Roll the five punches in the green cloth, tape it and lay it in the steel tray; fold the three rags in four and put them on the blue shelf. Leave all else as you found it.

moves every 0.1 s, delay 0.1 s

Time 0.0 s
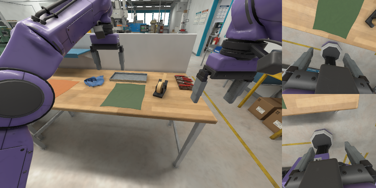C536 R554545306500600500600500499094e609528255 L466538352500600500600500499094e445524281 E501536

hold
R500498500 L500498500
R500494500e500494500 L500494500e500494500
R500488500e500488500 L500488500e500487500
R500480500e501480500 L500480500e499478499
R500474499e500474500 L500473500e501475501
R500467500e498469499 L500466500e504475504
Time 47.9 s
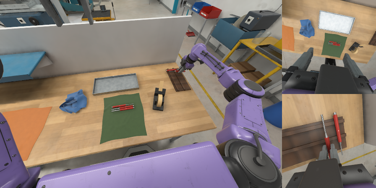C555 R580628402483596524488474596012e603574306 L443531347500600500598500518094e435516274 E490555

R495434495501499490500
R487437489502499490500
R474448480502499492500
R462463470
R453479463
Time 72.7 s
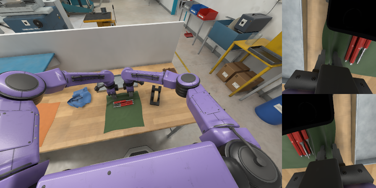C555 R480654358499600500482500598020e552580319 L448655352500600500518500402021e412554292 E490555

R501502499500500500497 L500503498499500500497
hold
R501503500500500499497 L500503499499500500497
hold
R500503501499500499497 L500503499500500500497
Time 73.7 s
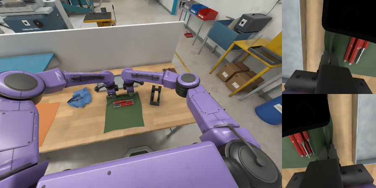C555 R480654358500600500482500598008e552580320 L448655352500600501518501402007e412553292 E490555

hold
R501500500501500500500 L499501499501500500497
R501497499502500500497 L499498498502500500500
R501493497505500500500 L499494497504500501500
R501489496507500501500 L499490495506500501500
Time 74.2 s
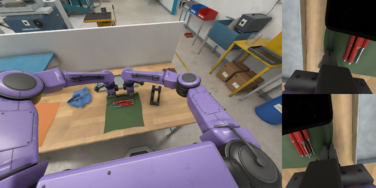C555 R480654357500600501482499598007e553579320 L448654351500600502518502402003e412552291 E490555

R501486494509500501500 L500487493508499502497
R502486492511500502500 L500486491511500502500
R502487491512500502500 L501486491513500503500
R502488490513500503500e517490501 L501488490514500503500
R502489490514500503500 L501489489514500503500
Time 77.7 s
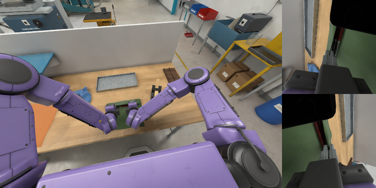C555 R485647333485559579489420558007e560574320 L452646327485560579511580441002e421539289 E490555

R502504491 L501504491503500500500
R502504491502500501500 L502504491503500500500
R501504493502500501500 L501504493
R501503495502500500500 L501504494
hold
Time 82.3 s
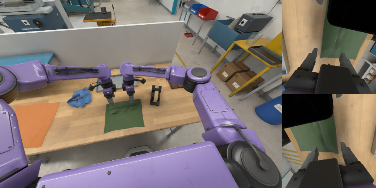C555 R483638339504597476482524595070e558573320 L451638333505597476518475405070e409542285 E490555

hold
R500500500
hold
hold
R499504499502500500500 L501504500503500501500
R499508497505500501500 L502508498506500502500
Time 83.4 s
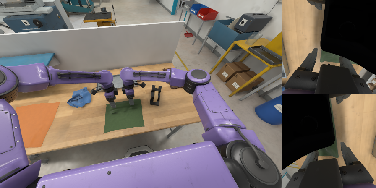C555 R482645337502599489482511598070e561577320 L453645332501599490518490402070e409541285 E490555

R499524497509500502500 L502524497509500502500
R500520499507500501500 L501520498507500501500
R500516499505500501500 L500516499505500501500
R500510499
R500505499 L500505500
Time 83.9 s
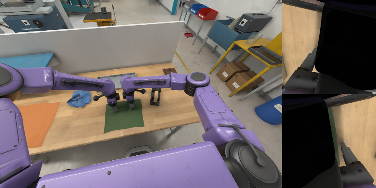C555 R482652336500600499482501598070e562579320 L453652331499600499518499402070e411541286 E490555

hold
hold
hold
R500500500500500500494 L500500500500500500494
hold
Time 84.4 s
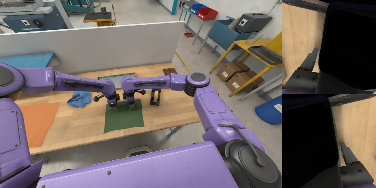C555 R482653336500600499482501598065e562580320 L453653331499600500519500402064e411541286 E490555

R500500500500500500494 L500500499500500500494
hold
R500500500500500500494 L500500500500500500494
hold
R500499500500500500494 L500500500500500500494
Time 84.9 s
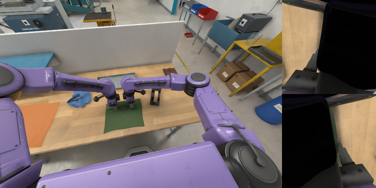C555 R482653336500600499482501598048e562580320 L453653331499600500519500402047e411541286 E490555

hold
R500500500501500500494 L500500499500500500494
hold
R501501501500500500494 L500500500500501500494
hold
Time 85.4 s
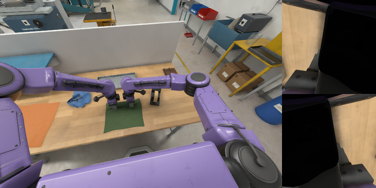C555 R482653336500600500482500598036e562579320 L453653331499600500518500402036e411541286 E490555

R500500500499500500494 L501500500500500500494
hold
R500500500500500500494 L500500500500500500494
R500500500500500500500
R500501500500500500494 L500500500500500500494
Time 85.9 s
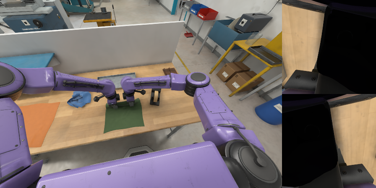C555 R482653336500600499482501598026e562579320 L453653331499600500519500402024e412541286 E490555

hold
R500501501500500500494 L500500500500501500494
hold
R500501501500500500504
hold
R500500500 L500500500500500500500
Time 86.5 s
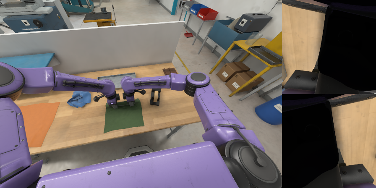C555 R482653336500600499482501598025e562579320 L453653331499600500519500402024e412541286 E490555

hold
hold
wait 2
R500500502503500500500 L500500501503501500500
R500500503507500501500 L500500502507501501500
R499499504512500502500 L499500503511501502500
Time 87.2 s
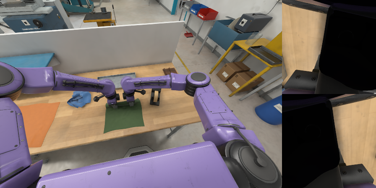C555 R482652336500600502482498598025e562579320 L453652332499600503519503402024e412539286 E490555

R499499504516500503500 L499499503515501502500
R499498505518500504500e508496500 L499498504517501503500
R499498505520500504500e507496500 L499498504519501503500
R499498506520500504500e505497500 L499498504519501503500
R499497505520500504500e504498500 L499497503519501503500e543477495
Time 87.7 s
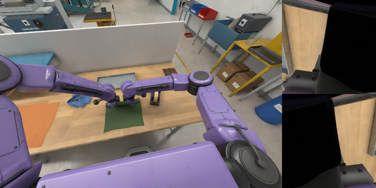C555 R482652338495597525482474595024e565577320 L453652333495596526518526405024e423530284 E490555

R500497505520500503500e503498500 L499497503518501503500
R500497505520500503504e501499500 L499497502519501503500e512496500
R499497506520500503500 L499498503519501503500
R499496506520500503500 L499497504520501503500
R499496506520500504504 L500497505520501503500
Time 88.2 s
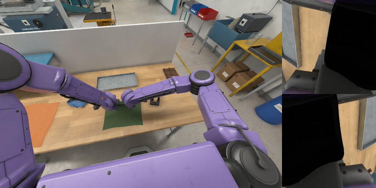C555 R481651340491586550484450585023e565576320 L452651335491587549516550415024e428528284 E490555

R500496506520500504500e498503500 L500496505521501504500
R500496506520501504504e497506500 L501496505521501504500
R500496506520501504500e493510499 L500496505520501504500
R499496505517501503500 L500497504517501503500
R499497503514500503504 L500497503514500502494
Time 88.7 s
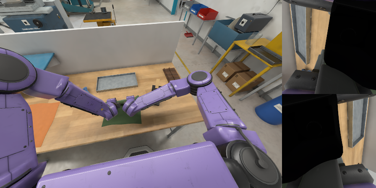C555 R481650342487572569487430570017e564579320 L452650336487572568513570429018e425535288 E490555

R499498501509500502504 L500498502509500502494
R499499501505500501504 L501499501505500501500
R499499500502500500504
L501500500501500500494
R499499500
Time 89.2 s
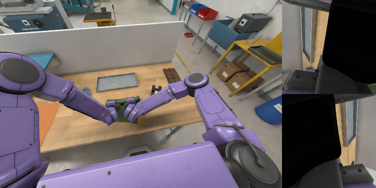C555 R481650342486564575488423563014e562580320 L452650337486564575512577437016e425538289 E490555

hold
hold
hold
R500500500497500500500 L499500501497500500504
R500500501494500499500 L499500501494500500500
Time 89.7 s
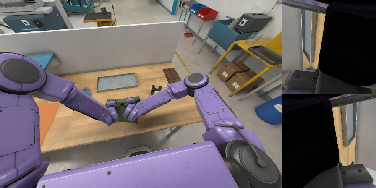C555 R481650342486564575488423563014e563580320 L452650337486564575512577437015e425538289 E490555

R500499501490500499500 L499499501490500499500
R500499501487500498500 L499499501487500498500
R500499501485500498500 L500499501485500498500
R500499500485500497500 L500500501484500498500
R500499500487500498500 L500499500486500498500
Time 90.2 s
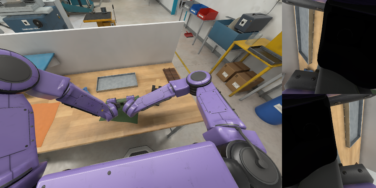C555 R481650343488575565487434574014e564577320 L452650337487575565513566426015e425533286 E490555

R500498500490499498500e505497500 L501499501490500498500
R500499500
L501499500497500499500
R500500500499500500500 L500499500
hold
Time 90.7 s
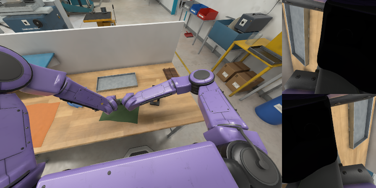C555 R481649343489582556485443580014e565576320 L452649337489582556514557419015e426530284 E490555

R500499500
hold
R500499500500500500515 L500500500500500500514
hold
hold
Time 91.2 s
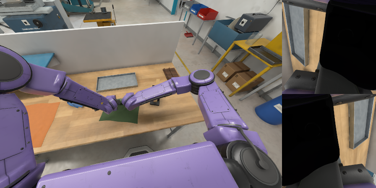C555 R481649343489582556485443581029e565576320 L452649338489582556514557419029e426530284 E490555

hold
hold
hold
hold
hold
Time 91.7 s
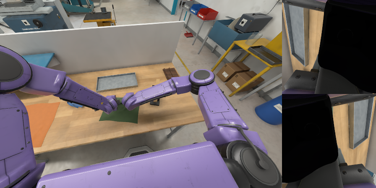C555 R481649343489582556485443581029e565576320 L452649338489582556514557419029e426530285 E490555

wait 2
R500496497499500500505 L501496497499500500505
R501492493 L501492493
R502486488498501500500 L502486488498500499500
R503483484497501499500 L501482485498500499500
R502481481495502499500 L499480482495501499500
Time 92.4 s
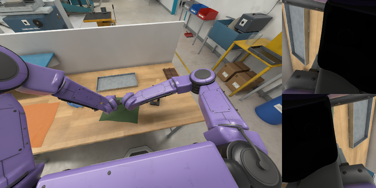C555 R481646340489583555485444582034e566573320 L453646335490583555515556418034e426526282 E490555

R501481478491503498500e499489501 L496481480491502499500
R500482475487505498500 L492483478486505499500
R499484472483506498500 L490484477482506498500
R499486470480507498500 L488485478481507498500e510475472
R498488468479508497500 L489486479481507497500e477489478
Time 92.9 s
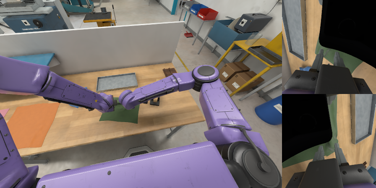C555 R481640330494591540489459591034e565569320 L449640326493592539510540409034e431515272 E490555

R498491465479508498500 L490491476481508497500
R496495462479509498500 L490496472479509497500
R496500458479510499500e493502500 L489502468478510498500
R496504456479510499500 L491506467477511499500
R498506460481509500500 L493507470480510499500
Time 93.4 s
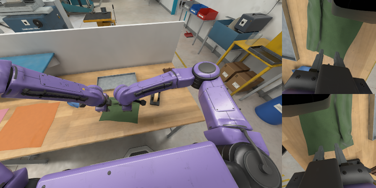C555 R481637317499599517499483599034e563567320 L446637317499598518502518402034e411518267 E490555

R499506468484507500500 L496506475484508500500
R499504479489505500500 L497504483489505500500
R499503488 L498502490494503500500
L499501496
hold
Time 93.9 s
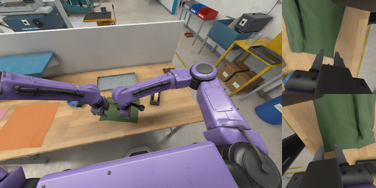C555 R480638307500600500507500600034e561568320 L444638309500600500493500400034e404522268 E490555

hold
hold
R500505500 L501505500
R500510500 L501511500
R501518501 L502518501
R501524501 L503524501
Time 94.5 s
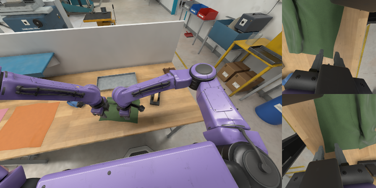C555 R480641307500600500507500600034e561569320 L444641309500600500493500400034e405523270 E490555

R501528501e500522499 L504527501
R501529501 L504529501e512512522
R500525501 L504525500e510512518
R500520500 L503520500
R500512500 L502511500
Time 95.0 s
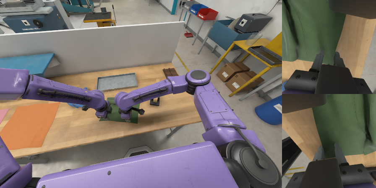C555 R480651307500600499507501600034e561578320 L446651310500600499493499400034e409529277 E490555

hold
hold
hold
hold
L500501500
R500501500
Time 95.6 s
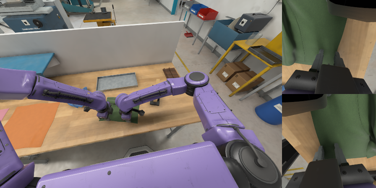C555 R480653307500600500507500600034e561579320 L446653310500600500493500400034e410529278 E490555

R500502500 L500502500
R500503500 L500502500
L500503500
R500503499 L500503500
L500503500
